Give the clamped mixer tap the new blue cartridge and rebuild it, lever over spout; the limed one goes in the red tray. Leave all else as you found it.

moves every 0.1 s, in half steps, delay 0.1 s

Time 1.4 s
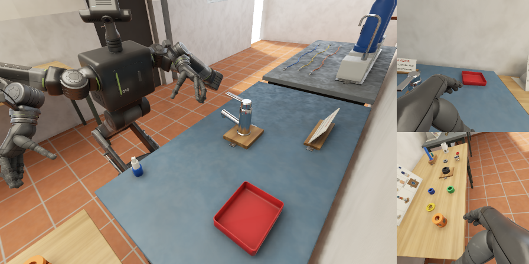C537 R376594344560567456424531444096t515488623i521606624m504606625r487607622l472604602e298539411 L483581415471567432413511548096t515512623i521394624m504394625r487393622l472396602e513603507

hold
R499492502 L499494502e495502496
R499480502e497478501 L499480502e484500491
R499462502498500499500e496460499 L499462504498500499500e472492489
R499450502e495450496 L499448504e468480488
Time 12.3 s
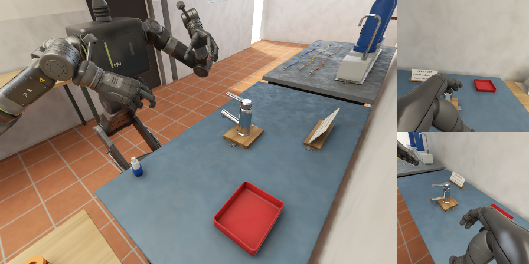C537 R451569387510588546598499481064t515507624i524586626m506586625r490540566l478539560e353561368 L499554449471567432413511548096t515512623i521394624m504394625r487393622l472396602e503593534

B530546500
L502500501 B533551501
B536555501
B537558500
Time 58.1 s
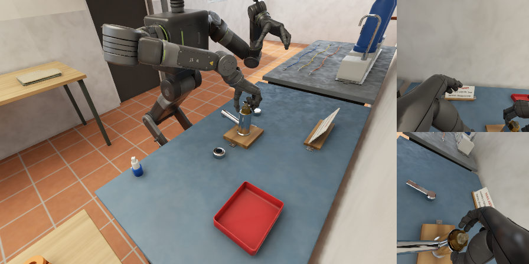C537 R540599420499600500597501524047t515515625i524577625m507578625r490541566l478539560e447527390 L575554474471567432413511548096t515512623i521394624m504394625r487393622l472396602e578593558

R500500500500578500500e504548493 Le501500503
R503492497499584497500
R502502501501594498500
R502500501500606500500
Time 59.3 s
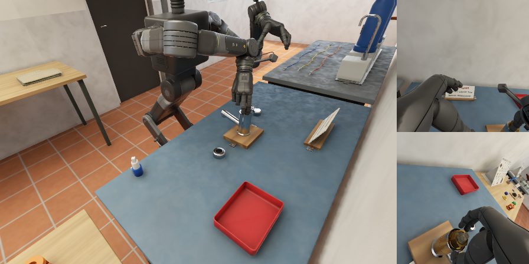C537 R541599420501600500468501405047t515515625i524577625m507578625r490541566l478539560e485529401 L575554474471567432413511548096t515512623i521394624m504394625r487393622l472396602e579593558

R498500499500554500500e530474530
R500496500500522500500
hold
hold
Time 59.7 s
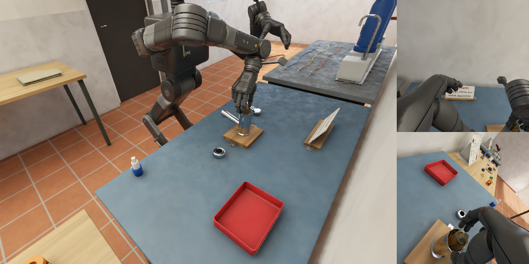C537 R541599420500600500439500421047t515515625i524577625m507578625r490541566l478539560e492521408 L575554474471567432413511548096t515512623i521394624m504394625r487393622l472396602e579593558

hold
Rt500506500i500495500m500495500
Rt500511500i500490500m500489500
Rt500512500i500488500m500488500
Rt500504499i499499500m500498499
R498498499500494500500t501509498i499496499m499496498r500500498l501500498
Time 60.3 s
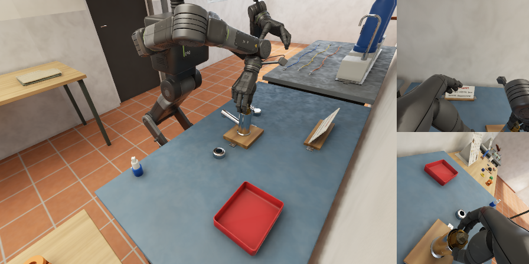C537 R541599420500600500439500420030t515524625i524570626m507569626r490541566l478539560e493522408 L575554474471567432413511548096t515512623i521394624m504394625r487393622l472396602e579593558

R499498502500482500500t501518494i498492497m499492496r500500497l501500497
R498498499500458500500t502524493i499488497m499489496
R498498499501434498500t501522493r500500497l501500497e471476487
R498496499501410498500t501523493i499487497m500488497r500500497
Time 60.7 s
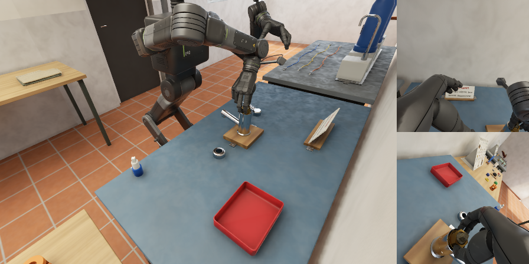C537 R541599420500600500451500413027t516527624i523569625m506568624r490541563l479539557e491521407 L576554474471567432413511548096t515512623i521394624m504394625r487393622l472396602e579593558

R498496499500394500500l501500498
R500496500500388500500r500500497l500500498e427482465
R499496502500386500500m500489496l500500498
R499496502501384498500e401492461
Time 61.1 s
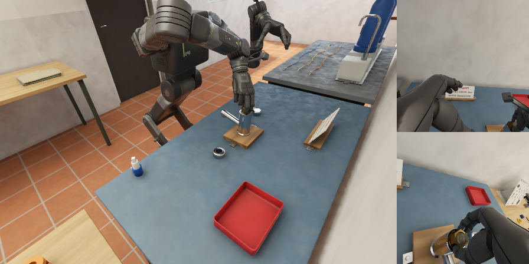C537 R541599419500600500518500402027t515527624i523569625m506568625r491540560l480539555e480516402 L575554474471567432413511548096t515512623i521394624m504394625r487393622l472396602e579593558

R499496502501384498500r499501497l500501498
R499496502501388498500e402504472
R499496504500392500500
R499496504500412500500
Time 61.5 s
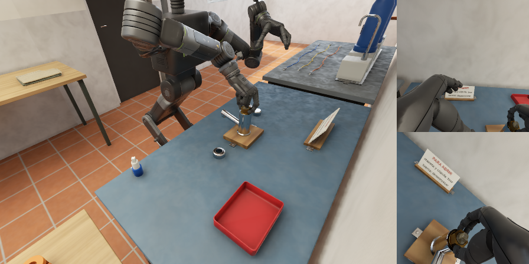C537 R541599419500600500584501445027t515527624i523569625m507568625r490541557l479540552e460516394 L575554474471567432413511548096t515512623i521394624m504394625r487393622l472396602e579593558

R499496504501434498500r500502499l500501499e474478504
R499496504501446498500
R499496504500450500500
R499496504502450501500e496496501
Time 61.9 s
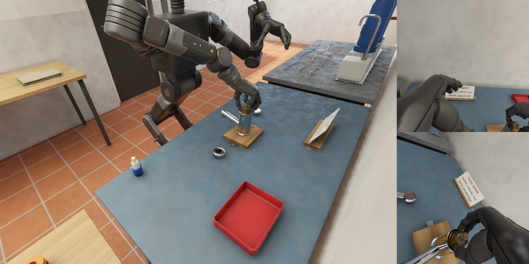C537 R541599419500600499600500495026t515527624i523569625m507569625r490542556l478541551e453513394 L575554474471567432413511548096t515512623i521394624m504394625r487393622l472396602e579593558

R499496502502450501500e485530487
R499494502502452501500e478562476
R499494504500452500500e479578475
R499494504500448500500e488584477
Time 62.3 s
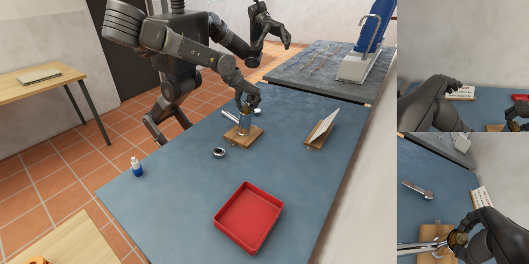C537 R541599419500600500596500529027t515527624i523569625m507569625r490543556l478541551e450518392 L575554474471567432413511548096t515512623i521394624m504394625r487393622l472396602e579593558

R499494504500434500500e501590484
R499494504500418500500e522588490
R499494504500404500500
R499494504500394500500
